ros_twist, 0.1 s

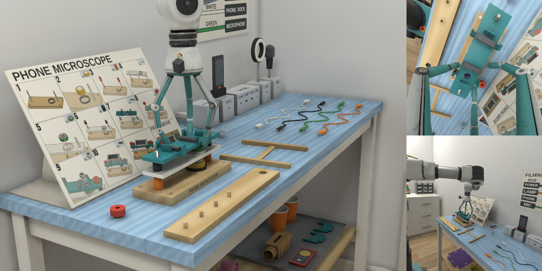R 560 -58 90, -3 3 -100, 100 -7 -3, 77, tips 0 -46 199, 39 22 199, -39 22 200. Base. Camera -41 847 412, 50 -82 -28, -85 -52 -3

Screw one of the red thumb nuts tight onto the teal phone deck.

twist: {linear: {x: 0.001, y: 0.004, z: 0.049}, angular: {x: 0.00, y: 0.00, z: 0.00}}
gripper: {position: 0.077}
thumb: {thumb_x: 0.000, thumb_y: 0.000, thumb_z: 0.000}
index: {index_x: 0.000, index_y: 0.000, index_z: 0.000}
middle: {middle_x: 0.000, middle_y: 0.000, middle_z: 0.000}
cmd_vel: {linear: {x: 0.000, y: 0.000}, angular: {z: 0.00}}
